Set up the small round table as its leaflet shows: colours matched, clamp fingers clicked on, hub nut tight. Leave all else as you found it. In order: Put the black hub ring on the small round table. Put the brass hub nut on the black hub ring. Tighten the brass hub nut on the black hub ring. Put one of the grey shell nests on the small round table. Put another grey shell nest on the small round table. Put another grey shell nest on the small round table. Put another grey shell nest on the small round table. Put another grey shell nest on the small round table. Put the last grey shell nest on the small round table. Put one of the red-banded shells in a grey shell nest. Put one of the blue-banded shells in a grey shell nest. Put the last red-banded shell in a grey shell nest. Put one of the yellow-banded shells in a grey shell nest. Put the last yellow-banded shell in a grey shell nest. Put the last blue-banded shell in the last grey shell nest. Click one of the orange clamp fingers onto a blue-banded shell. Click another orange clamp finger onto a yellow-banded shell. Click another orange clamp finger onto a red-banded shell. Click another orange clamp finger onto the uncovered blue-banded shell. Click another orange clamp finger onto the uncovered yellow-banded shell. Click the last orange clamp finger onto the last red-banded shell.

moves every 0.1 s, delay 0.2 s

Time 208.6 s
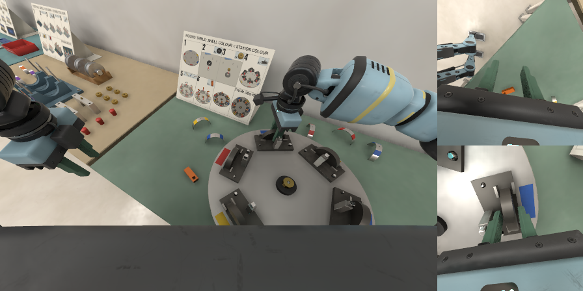C554 R549600332501600500499500600029e612548287 L422579292500600500495500600040e360533248 E500554

R500483501
R500474501
R505471501500502500500
R513474503500505500500
R525484505500509500500
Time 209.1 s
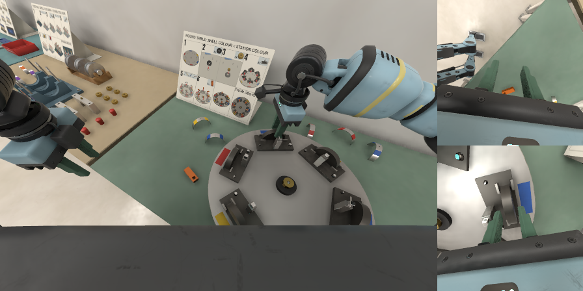C554 R549591332501600500499500600029e612544287 L422579292500600500495500600040e360533248 E500554

R537495507500513500500
R546505508500516500500e522499482
R550511510500517500500e522500480
R552513510500518500500
R552514510500519500500
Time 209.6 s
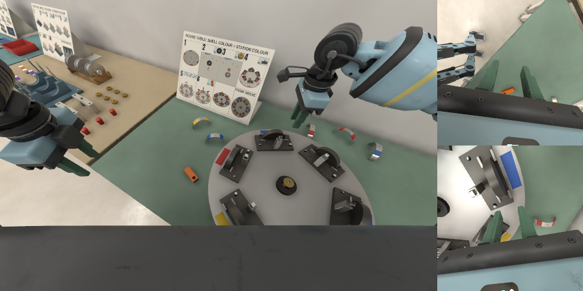C554 R568587336500600499522500598029e621542279 L422579291500600500495500600040e360533248 E500554

R552514510500518500500
R551513510501518499500
R552513510501518499500
R552514510500519500500
R551514510500519500500
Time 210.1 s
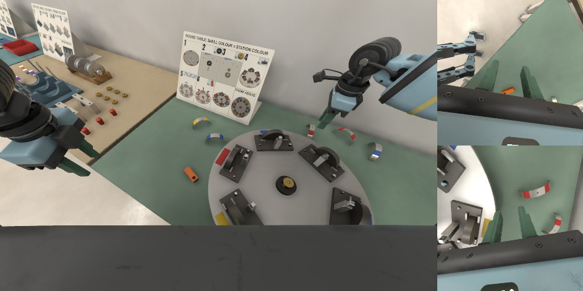C554 R596595342500600500554500584029e629545271 L422580292500600500495500600040e360533248 E500554

R551513510501518499500
R550513510501517499500
R547512510500517500500
R538510508500514500500
R526507506501509500500
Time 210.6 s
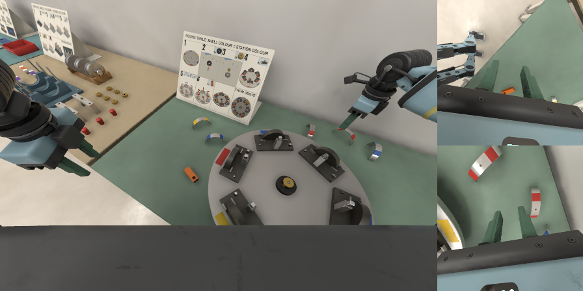C554 R624602347500600499579501561029e629548271 L422580292500600500495500600040e360533248 E500554

R514504503501505499500
R505501501
hold
hold
R499502501
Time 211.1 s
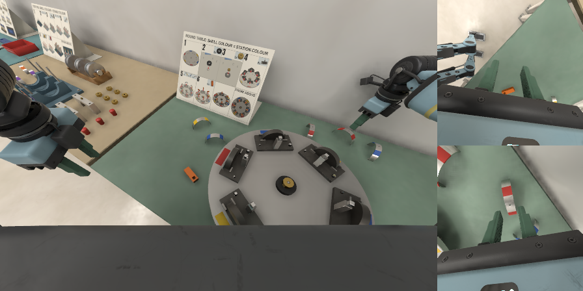C554 R634605349500600500586500550029e628548272 L422580292500600500495500600040e360533248 E500554

R500506501
R499511501
R499514501
R500516501
R500516501
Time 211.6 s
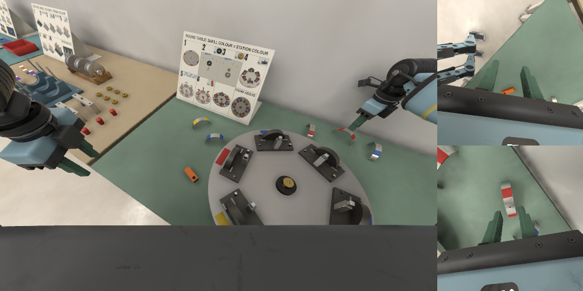C554 R634608350500600500586500550029e627550273 L422580292500600500495500600040e360533248 E500554

R500512501
R499507501
R500503500
hold
hold
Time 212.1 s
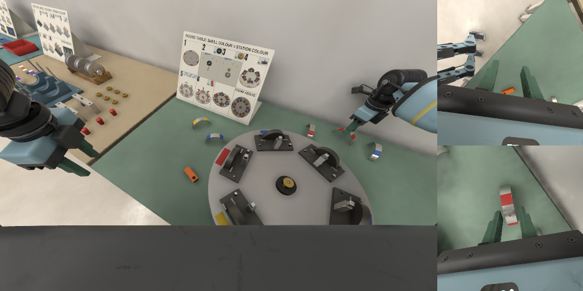C554 R634615350500600500586500550029e626552274 L422580292500600500495500600040e360533248 E500554

hold
R500500500500500500497
hold
R500500500500500500497
hold
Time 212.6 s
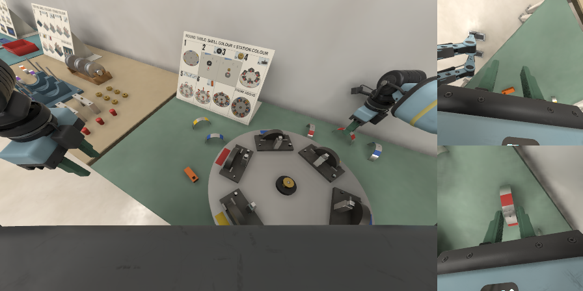C554 R634615350500600500586500550026e626552274 L422580292500600500495500600040e360533248 E500554

R500500500500500500497
hold
R500500500500500500497
hold
R500499500500500500497
R500495500
R498489500
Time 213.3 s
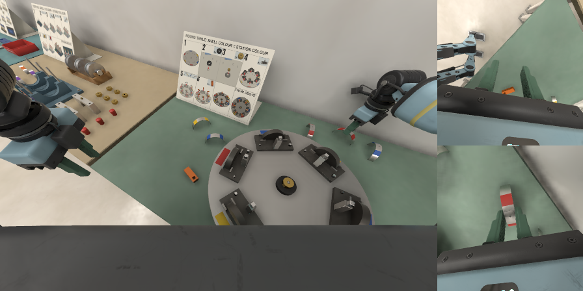C554 R634615350500600500586500550019e626552274 L422580292500600500495500600040e360533248 E500554

R492481498500497500500e505489496
R484476495500492500500
R473475491500487500500
R463476488500482501500
R456476486500479501500
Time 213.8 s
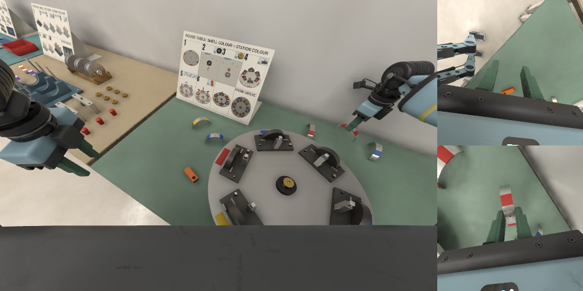C554 R629606349500600500582500557019e629547270 L422579292500600500495500600040e360533248 E500554

R453477485499477500500
R453478485499477500500
R452478486499477501500
R452479485499476501500
R451478485500476500500e495491507
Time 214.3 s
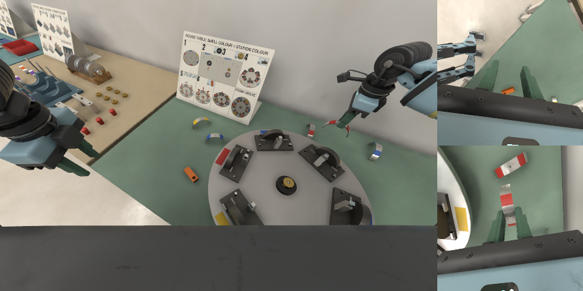C554 R605593341500600500553499585019e631544268 L422579292500600500495500600040e360533248 E500554

R452478485500477500500e493490509
R452478485499477501500e489491514
R452479486499477501500
R452481486500477500500
R451485485500476500500
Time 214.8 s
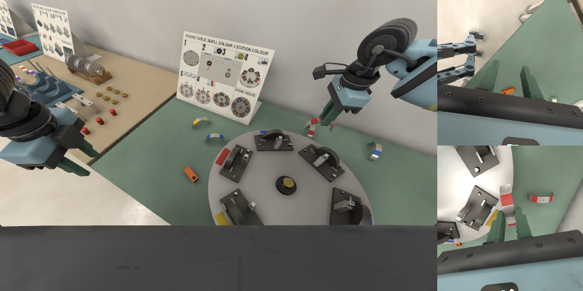C554 R579581332500600500510500599019e626539274 L422579291500600500495500600040e360533248 E500554

R450491484499476500500
R450495484499476500500
R449498484500475501500
R448500484500474501500e471495521
R448500484500475500500e469496521
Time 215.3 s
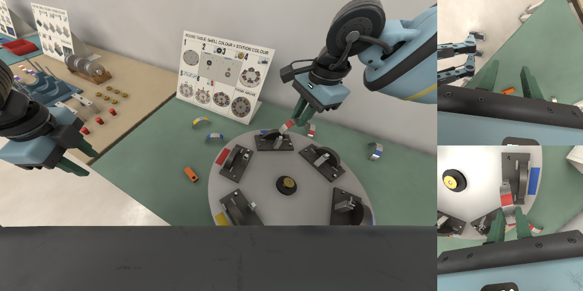C554 R552575323501600500465500594019e614538285 L422579291500600500495500600040e360533248 E500554

R449500484500475500500e465498521
R449501484499475500500e462500520
R452505485500477500500e464501517
R458512486500480501500
R469520490500485501500
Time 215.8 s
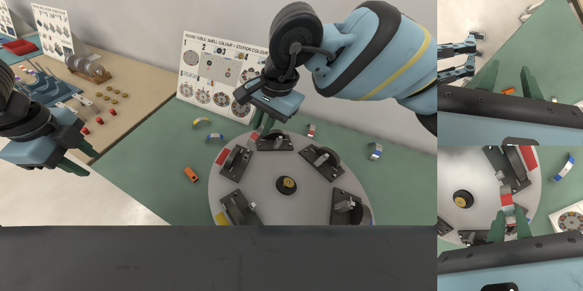C554 R523576315500600500426500567019e595537297 L422580292500600500495500600040e360533248 E500554

R480524494500490500500
R490522497500495500500
R497515499500498500500
R500508499
hold
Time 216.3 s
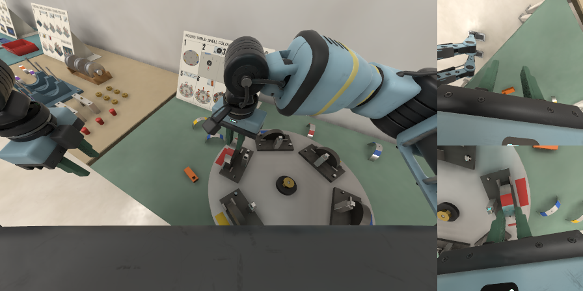C554 R511586311500600500413500550019e587542299 L422579292500600500495500600040e360533248 E500554

hold
hold
R500501500
R500503500
R500505499500499501500
R500505499
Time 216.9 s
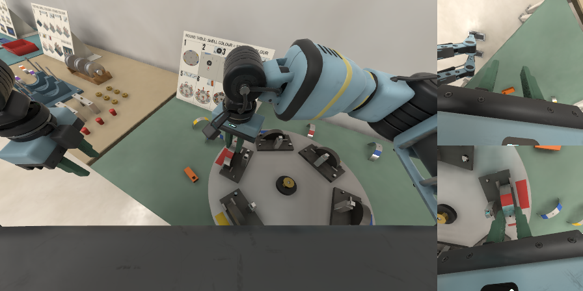C554 R511588310500600500413500550019e587543299 L422579292500600500495500600040e360533248 E500554

R501505499
R501505499
R500505499
R500505500
R500506500
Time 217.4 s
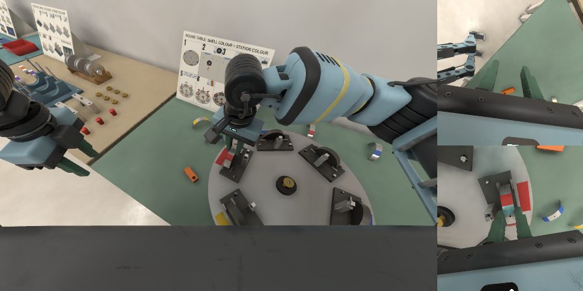C554 R511591310499600500413499549019e588545299 L422579292500600500495500600040e360533248 E500554

R500506500
R500505500
R500505500
R500504500
R500502500
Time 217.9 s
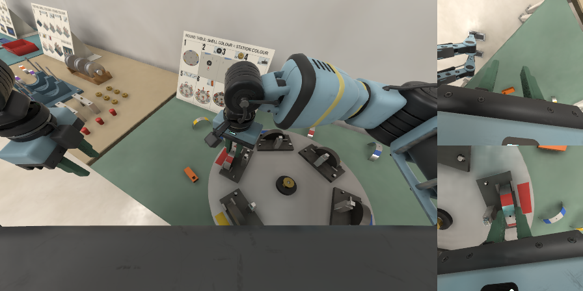C554 R511594310499600500413499549019e588546299 L422579292500600500495500600040e360533248 E500554

hold
hold
R500501500499500500510
hold
hold
hold
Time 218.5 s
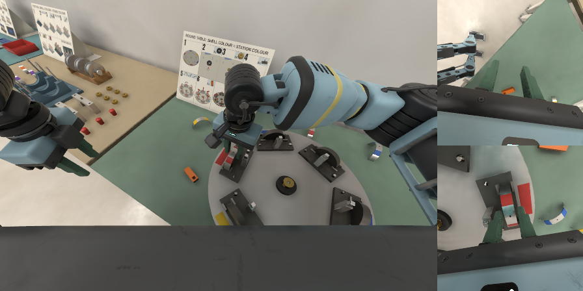C554 R511594310499600499413500549029e588547299 L422579292500600500495500600040e360533248 E500554

R500497500
R500492500
R500486501500498500500
R499480502500496500500
R498479505500491500500
R496483510500484500500
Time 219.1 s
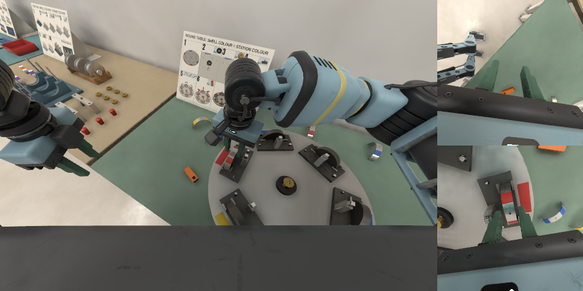C554 R511590310499600499412500547029e587544299 L422579292500600500495500600040e360533248 E500554

R494491514500476499500
R492499517501470499500
R492504519501467500500
R492506520500466500500
R492507519500466500500
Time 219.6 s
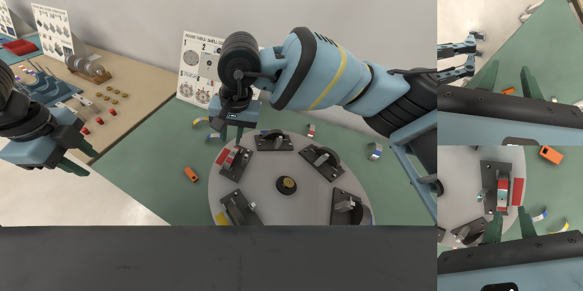C554 R508584317500600500400500508029e582542301 L422579292500600500495500600040e360533248 E500554

R492509519500466500500
R492512520500465500500
R491515520500465500500
R491517519501466500500
R492517519501466500500
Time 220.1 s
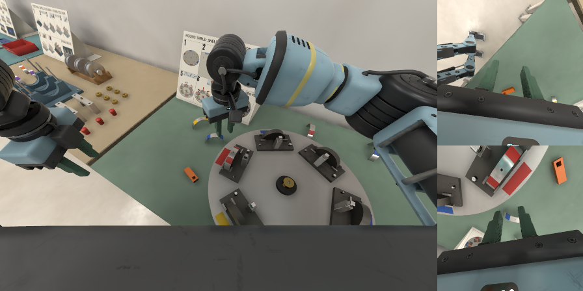C554 R504590328500600499416500446029e575544302 L422579292500600500495500600040e360533248 E500554

R492517519500465501500
R492517520500465500500
R492517519501467500500
R492515517501469500500
R494512514500475500500
